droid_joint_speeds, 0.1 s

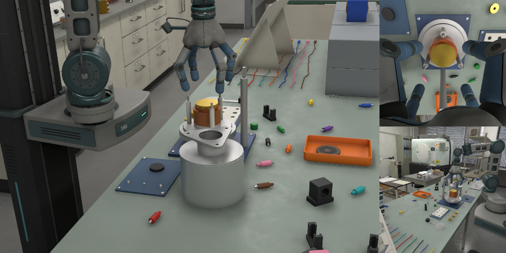R joints 52 -82 -6 114 0 71 -23, 417 15 185, 1 0 -100, 60 80 1, 104, tips 0 -57 158, 57 0 157, 0 66 157, -66 0 157. Torso joints 575. Base. Camera 904 -1099 567, -40 83 -39, 91 42 -4

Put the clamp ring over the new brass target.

[-0.11, 0.27, -0.10, -0.60, 0.01, 0.70, -0.16, 0.39, 0.000, 0.000, 0.000, 0.000, 0.000, 0.000, 0.000, 0.000, 0.000, 0.000, 0.000, 0.000, 0.000, 0.000, 0.000, 0.00]
